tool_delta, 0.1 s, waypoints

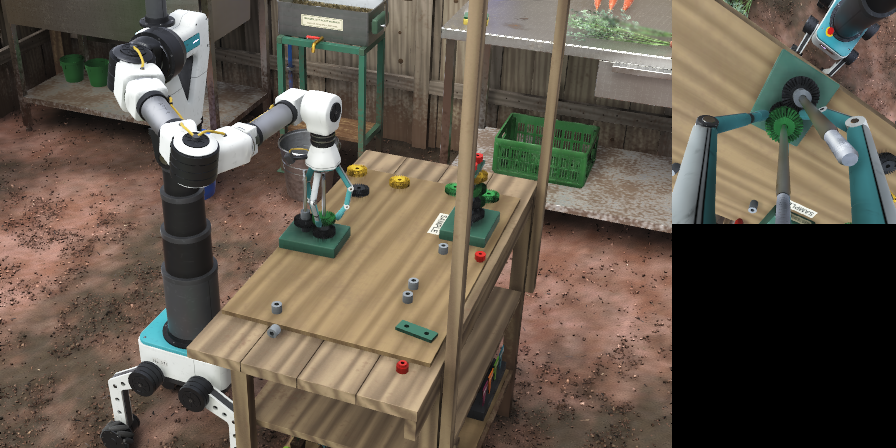R -35 1200 2078, 0 100 0, 36 0 93, 52, tips 0 -32 199, 28 16 199, -28 17 199. Base. Camera 1290, 0 51 86, 100 0 0

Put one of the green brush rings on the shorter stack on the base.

R500499499500500499487t500499500i500500501m500500501 B500500500
